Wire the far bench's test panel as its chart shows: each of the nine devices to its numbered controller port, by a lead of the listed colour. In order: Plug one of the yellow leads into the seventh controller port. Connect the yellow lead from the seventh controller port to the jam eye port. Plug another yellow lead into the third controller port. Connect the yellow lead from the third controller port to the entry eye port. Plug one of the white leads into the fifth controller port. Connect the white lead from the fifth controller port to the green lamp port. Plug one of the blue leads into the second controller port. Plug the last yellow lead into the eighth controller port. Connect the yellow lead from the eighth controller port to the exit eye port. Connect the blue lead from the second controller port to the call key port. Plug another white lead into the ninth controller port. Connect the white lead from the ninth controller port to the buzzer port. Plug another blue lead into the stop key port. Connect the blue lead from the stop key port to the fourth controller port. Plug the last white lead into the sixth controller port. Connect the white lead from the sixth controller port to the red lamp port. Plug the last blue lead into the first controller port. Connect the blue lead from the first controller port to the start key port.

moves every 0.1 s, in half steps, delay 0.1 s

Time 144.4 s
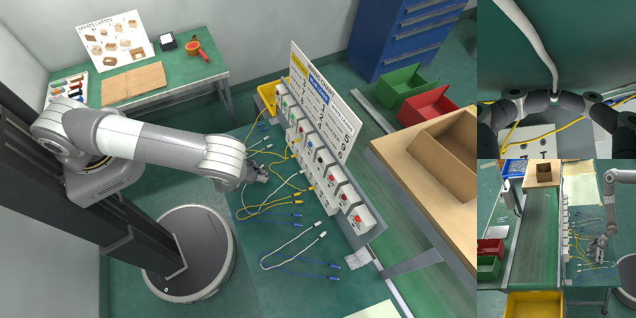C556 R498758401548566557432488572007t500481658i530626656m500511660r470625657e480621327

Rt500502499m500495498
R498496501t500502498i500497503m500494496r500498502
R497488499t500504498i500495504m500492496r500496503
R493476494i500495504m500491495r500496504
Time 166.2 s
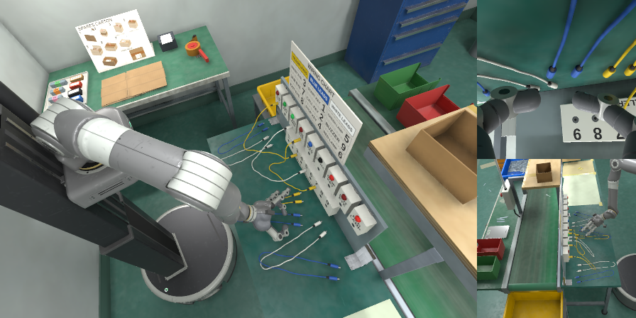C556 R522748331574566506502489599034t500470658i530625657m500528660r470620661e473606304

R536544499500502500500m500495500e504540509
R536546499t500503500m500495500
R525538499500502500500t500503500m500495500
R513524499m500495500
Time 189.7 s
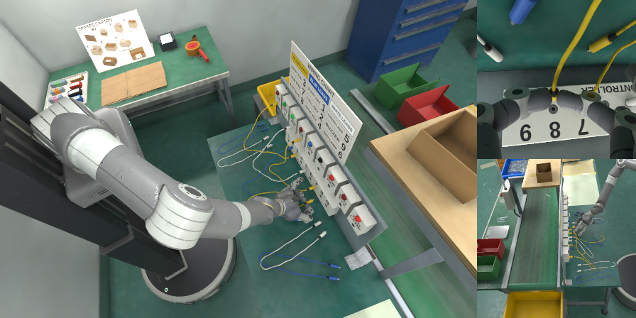C556 R544742347565567536463487592004t500483660i530590678m500510662r470591678e464610289

R526482507
R522490507i500503500r500502499
R515496505
R510498505
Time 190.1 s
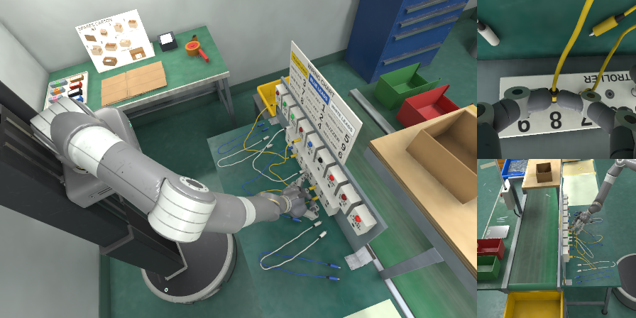C556 R549738349565567536463487592004t500483660i530594677m500510662r470593677e466607291

R508500503
R508500503501500497500
R505502502505502485500t500513492i500500499m500481488r500501500e480538475
R503502501509504473500t500514491m500478485
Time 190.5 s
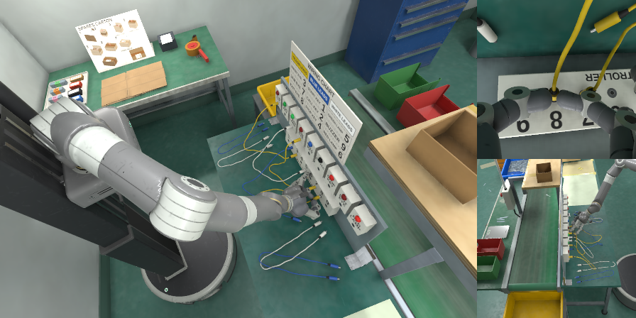C556 R551738349567565536463488592004t500483660i530594677m500510662r470594676e466608292

R501502502513506467500i500499500m500479486r500499500
R501500502514508465500t500512493m500482489r500498501
R501500502513508465500t500511493m500483489
R501502502513508465500t500513492m500481487r500501500
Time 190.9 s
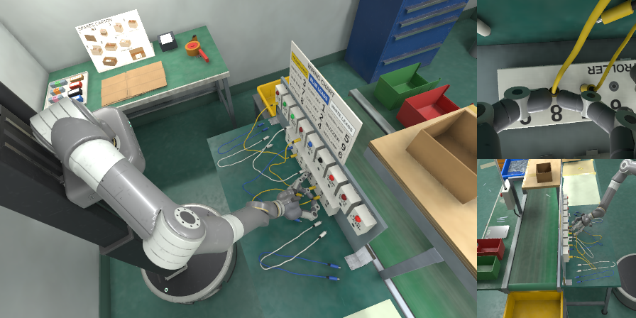C556 R551738349582544537464488593004t500483660i530594677m500510662r470593677e457624283

R501502504513506465500t500514491i500501500m500478485
R501504504511506468500t500516489m500476483e458590507
R506502504507504480500t500518488m500474481
R511502507t500520487m500471479
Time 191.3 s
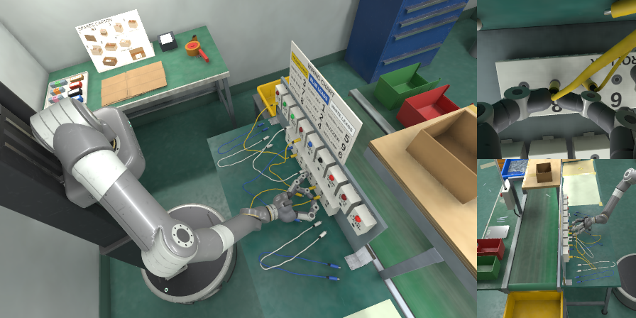C556 R551738349591520536466488593004t500483660i530595677m500510661r470594677e447644282

R514500508t500520486m500470477
R518500508m500470478
R521500509
R520500507e518496514
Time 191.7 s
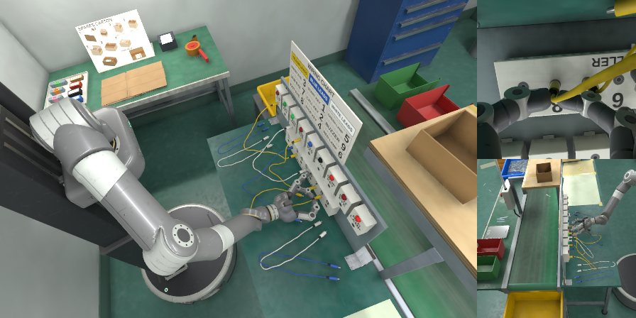C556 R552738350592519536466488593004t500483659i530595677m500510661r470594677e447646283

Re518494513
hold
R512500504
R507500502
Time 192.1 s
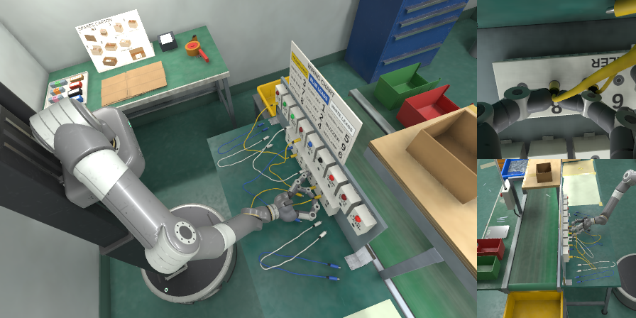C556 R552738350592519536466488593004t500483659i530595677m500511661r470594677e448645284

R503500501
R500500500
hold
hold
R504500500t500511494m500483490
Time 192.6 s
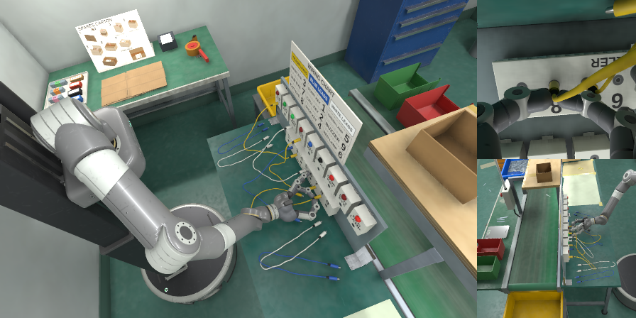C556 R552738350592519536466488593004t500483659i530595677m500510662r470594677e448645284

R505500502t500500501m500499500
R504498500t500498500m500501500
R502494499499500503500t500497500m500503500
R497490497492500514500t500495500m500505500
R489488498488498526500t500494499i500509496m500509499r500509496
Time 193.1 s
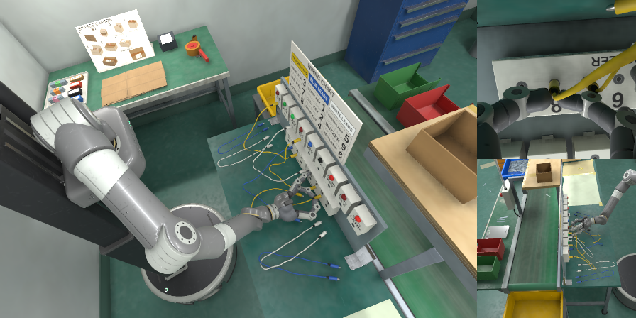C556 R552738350592519536466488593005t500482660i530595677m500511662r470594677e448644284

R491492499493498520500t500498499i500517491m500506499r500517491
R496498500t500500499i500517490r500523486
Rt500502499i500514491m500501499r500520486
Ri500512491r500513490
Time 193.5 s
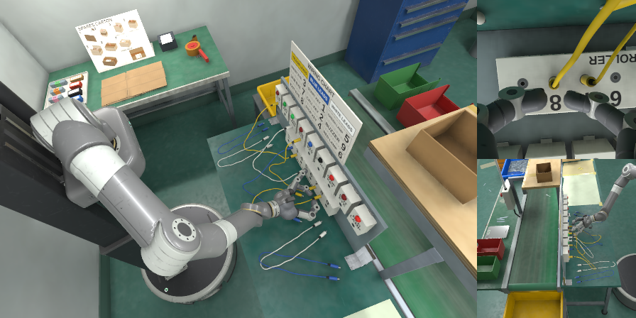C556 R550736350588532535467489594017t500478659i530608670m500518661r470609669e452634282

Ri500494504r500492505
Ri500485509r500484511
Ri500484510
Ri500487507r500483509
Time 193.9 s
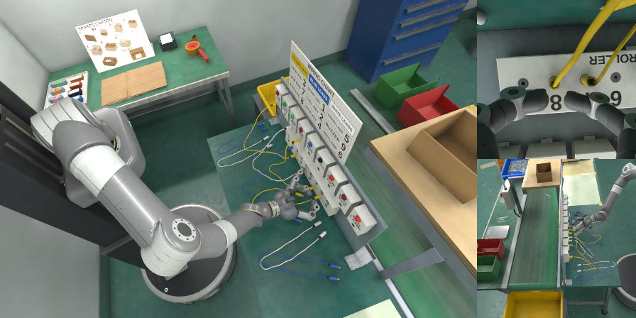C556 R550736349588532535467489594016t500479658i530609669m500518660r470612667e452634281

Ri500489505r500486507
Ri500491504r500488506
Ri500493503r500493503
hold
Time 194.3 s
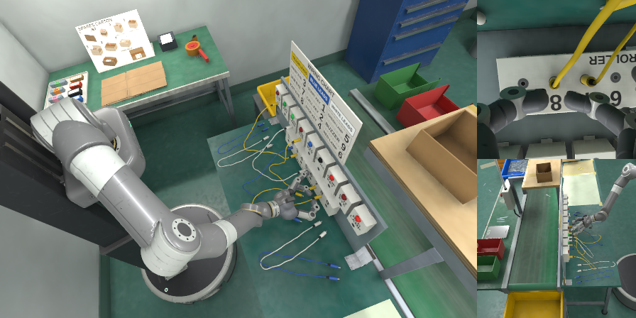C556 R550736349588532535467489594016t500479658i530594677m500518660r470594677e452634281

hold
Ri500499500
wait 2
R485496495496502506500
R466492489490506514500
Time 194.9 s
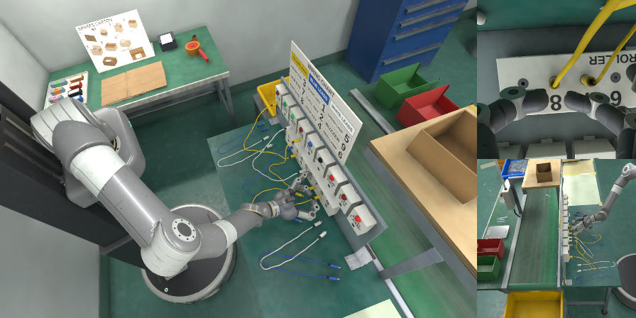C556 R550736349588532535467489594016t500479658i530590678m500518660r470590678e452634281

R451488482487508522500
R439486480485510527500
R431482477485510527500e509414490
R427478476484510525500e506416493
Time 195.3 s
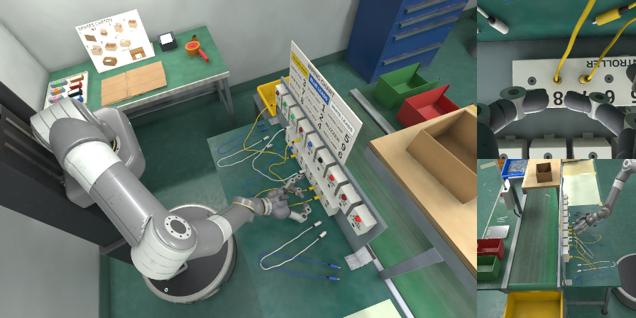C556 R540734346584548526474493596016t500479658i530590678m500519660r470590678e453620279

R426474474485508523500
R428474474488508519500
R428474474488508519500e502426506
R430474473488508519500e497430503
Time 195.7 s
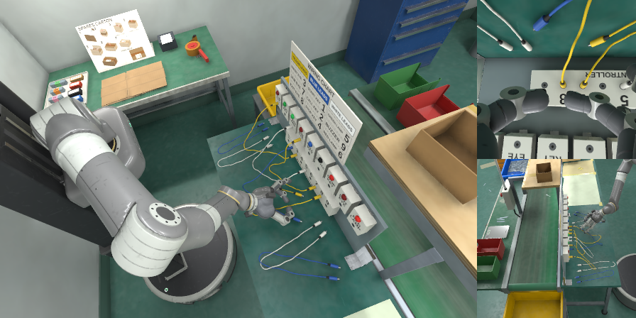C556 R523729339576564515481500598016t500479658i530590678m500519660r470590678e454603278

R438476477491506516500e499438509
R451480482492504514500e499450509
R473490491e500472506
R492498497499502503500e501494504
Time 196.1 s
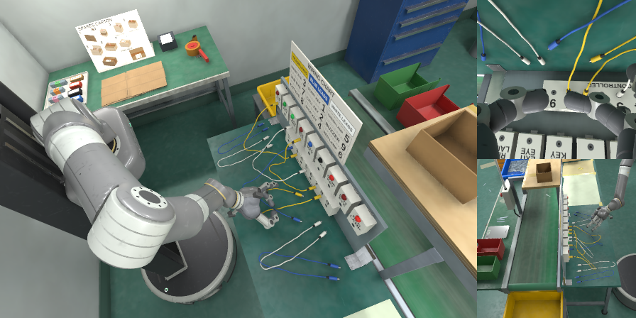C556 R511725334569572508484504599016t500479658i530590678m500519660r470590678e453589278

hold
hold
R504510511497512503500t500496500i500527485m500504500r500527485
R510522522494522507500t500491500i500533480m500509500r500533480
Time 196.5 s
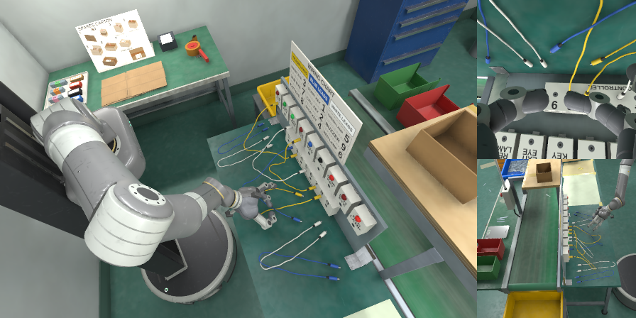C556 R509724334567574506485505599016t500479658i530590678m500519660r470590678e453588279

R515528529492526507500
R512528527492530507500i500515489r500515489e548540553
R510528526492530507500e547538557
R512528527490530508500e546536560
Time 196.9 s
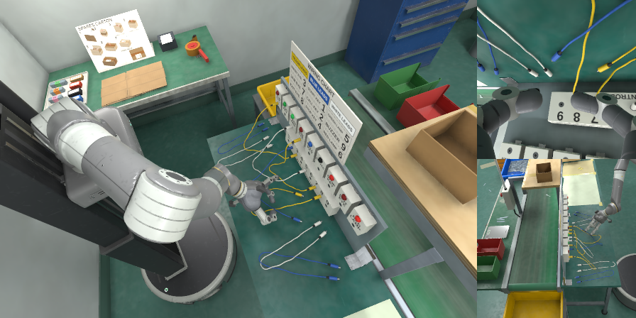C556 R511729338564577493501509600030t500472658i530621660m500526660r470621660e463595289

R513528529490530508500e540542560
R511530528490530508500
R512526527492528507500r500502498
R511522524494524507500
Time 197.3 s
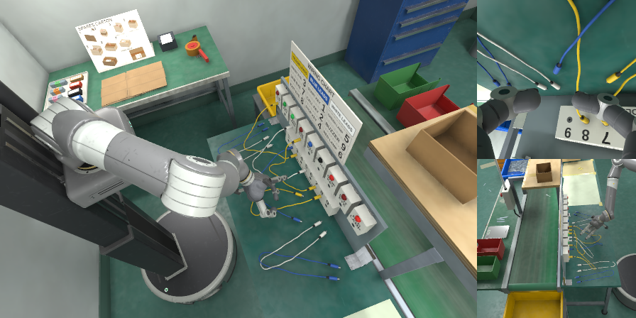C556 R513736344554579472525517595034t500470658i530623658m500527660r470623659e472604302

R506514515496516506500
hold
R502500499500500500500r500503497
hold
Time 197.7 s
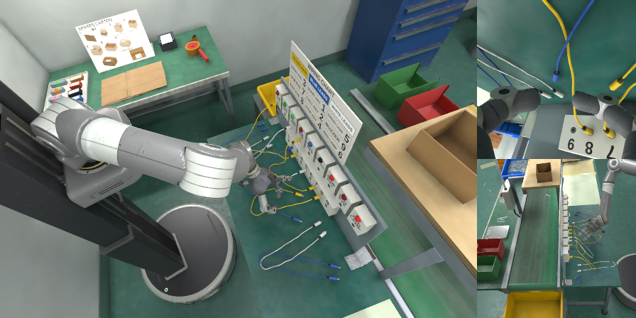C556 R515739347547580463536521591034t500470658i530623658m500527660r470623659e476607310

R500500500
hold
hold
R500510500e498510494
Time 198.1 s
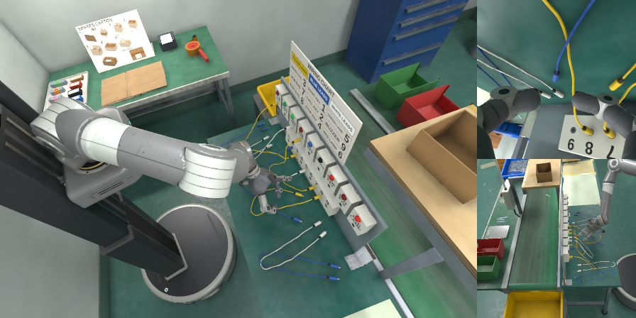C556 R515740347547580463536521591034t500470658i530623658m500527660r470622659e476607310

R500520500e497524499
R500524500
R500524500
R498526501
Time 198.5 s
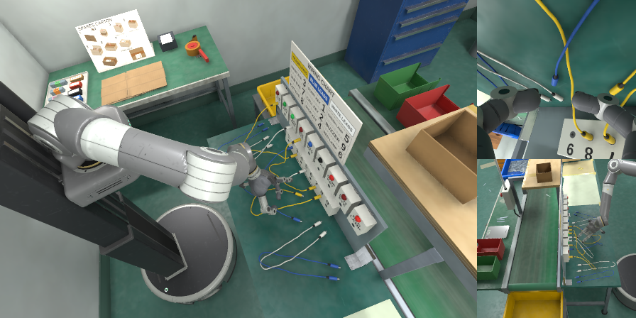C556 R515743347547580463536521591034t500470658i530623658m500527660r470622659e476611310

R500522500
R498520501
R499518498e499516498
R499510492e496512491
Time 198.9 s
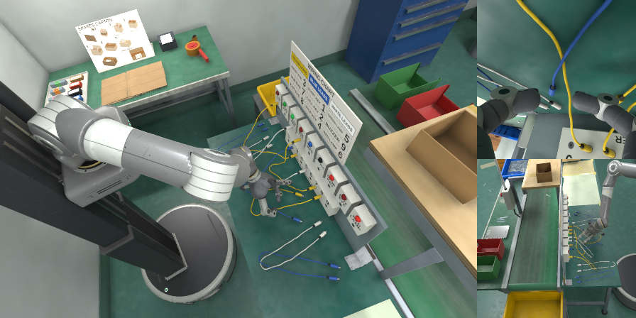C556 R515748347547580463536521591034t500470658i530623658m500527660r470622659e476615312

R494502485
R493498475i500502498
R490500467i500502498
R487500460e486496469
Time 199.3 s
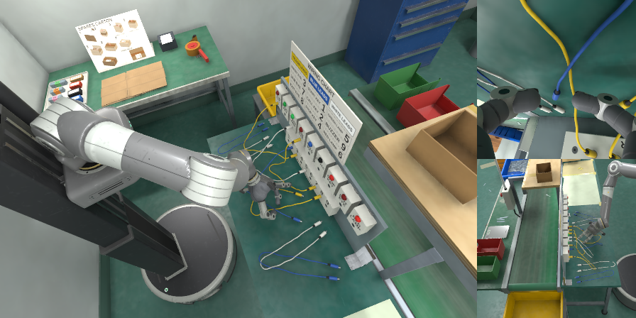C556 R514750343547580464536520591034t500470658i530624658m500527660r470622659e475615309

R484500457
R482500458
R484500463
R489500470
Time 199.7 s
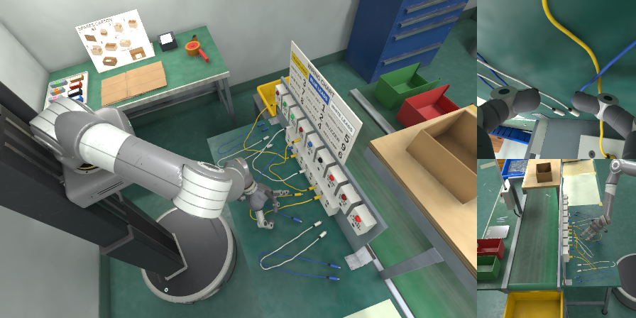C556 R510750334547580464536520591034t500470658i530624658m500527660r470622659e472613303

R490498478e492496486
R494490489e492494486
R497478499
R491468505
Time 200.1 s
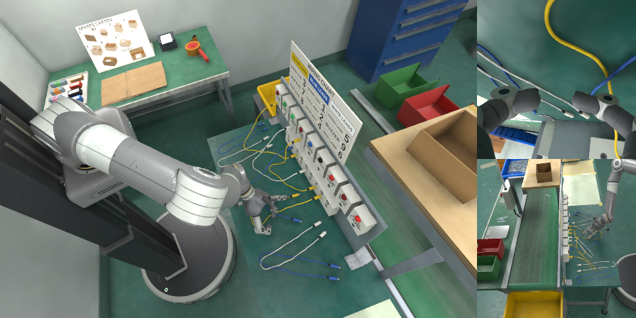C556 R508749329547580464536520591034t500470658i530623658m500527660r470622659e470612299

R478460508e498472494
R461456515e498472494
R451458518e501476497
R469474514
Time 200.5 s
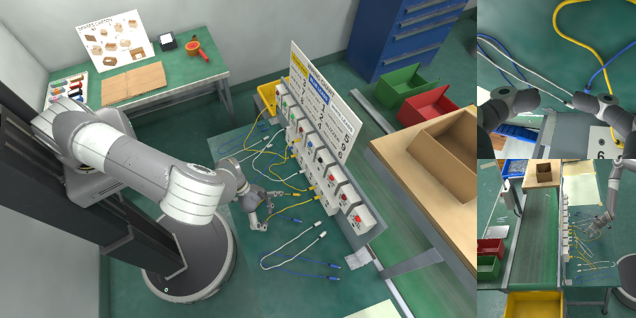C556 R503740331547580464535520591034t500470658i530623658m500527660r470622659e470605298

R491494504
R500502500
hold
R501500504501500497500
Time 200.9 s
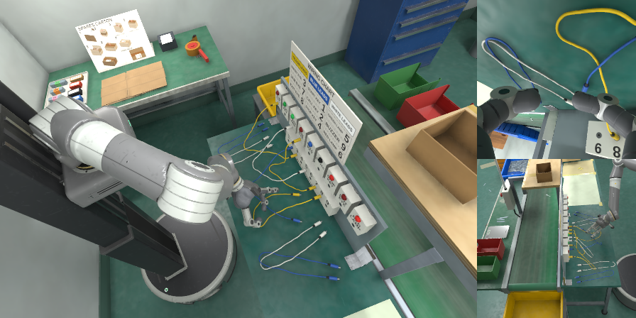C556 R499737333547580464536521591034t500470658i530623658m500527660r470622659e470603298

R508500516506492493500
R516502532511484489500
R523504543514478486500
R527506550516476481500e487524477
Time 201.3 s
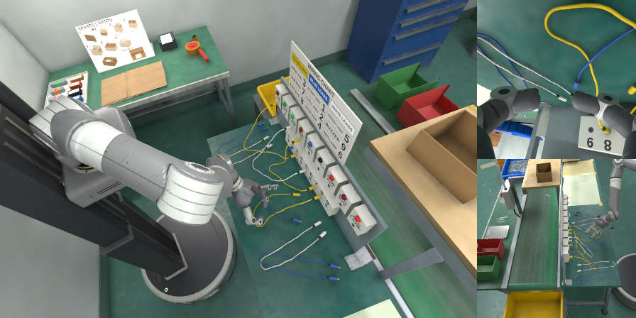C556 R501737337553579470531515594034t500470658i530623658m500527660r470622659e470604297

R528506551518474480500e484530476
R531506553518474480500e487530482
R540512555519474482500e492528490
R548522559519476482500
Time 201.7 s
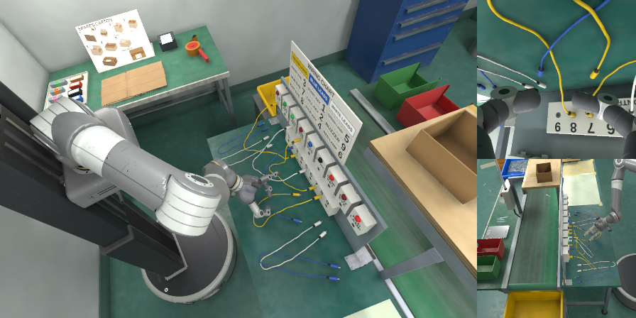C556 R508738349567573491514500599034t500470658i530623658m500527660r470622659e467610294

R555530556514482486500
R559534548508488493500e515536533
R550532535
R536524523502498499500
